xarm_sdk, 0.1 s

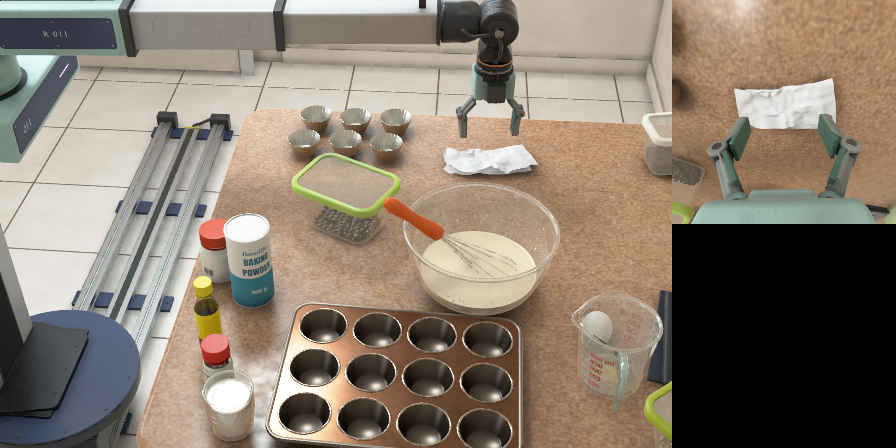R 1005 37 969, 0 1 -100, 99 15 0, 84. Base. Camera 933 -1505 1988, -11 77 -63, 99 12 -3
arm.set_servo_cartesian([1005.4, 37.3, 968.9, 179.8, -0.4, 98.8])
arm.set_gripper_position(744)
base.move(0.0, 0.0, 0.0)

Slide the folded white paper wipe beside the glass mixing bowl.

arm.set_servo_cartesian([1009.7, 37.2, 959.4, 179.8, -0.5, 99.1])
